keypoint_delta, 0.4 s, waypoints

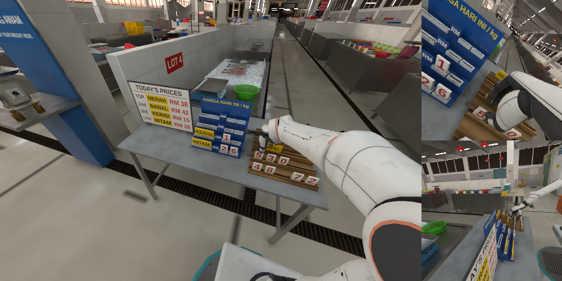R 274 535 537, 2 100 8, 33 -9 94, 20, tips 21 46 177, 34 87 178, 9 87 178, -14 57 93, -30 55 84. Base. Head 20 42. Camera 637, 0 67 75, 100 0 0

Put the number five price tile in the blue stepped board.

R499521500499500500499500501t500500500i500500500m500500500r500500499l500500500 B500500500 E499500
